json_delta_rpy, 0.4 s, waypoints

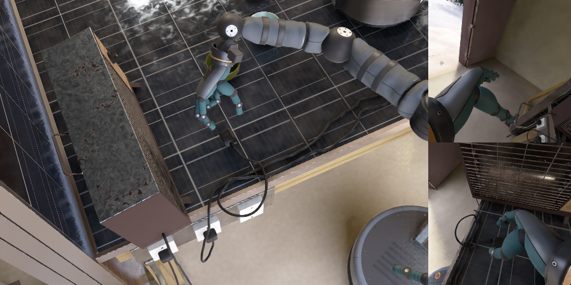R 321 -573 934, 5 55 -83, 89 -41 -22, 60, tips 15 9 124, 23 84 125, 6 84 125, -10 40 66, -21 39 60. L 430 -19 1057, 47 -73 -49, -86 -51 -6, 96, tips 15 12 123, 21 -106 124, 4 -106 125, -13 -107 122, -28 -104 102. Camera 745 -59 2016, -29 -39 -88, -71 70 -8

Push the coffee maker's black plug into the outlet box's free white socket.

{"right": {"position": {"x": 4.6, "y": -0.1, "z": -52.2}, "rotation": {"roll": -0.4, "pitch": 3.8, "yaw": 6.5}, "grip": 0.63, "thumb": {"thumb_x": 0.1, "thumb_y": -0.3, "thumb_z": 0.0}, "index": {"index_x": 0.0, "index_y": -0.5, "index_z": 0.0}, "middle": {"middle_x": 0.3, "middle_y": -0.2, "middle_z": 0.2}, "ring": {"ring_x": -0.1, "ring_y": 0.1, "ring_z": 0.4}, "little": {"little_x": 0.4, "little_y": 0.0, "little_z": 0.0}}, "left": {"position": {"x": 0.0, "y": 0.0, "z": 0.1}, "rotation": {"roll": 0.0, "pitch": -0.1, "yaw": 0.0}}}
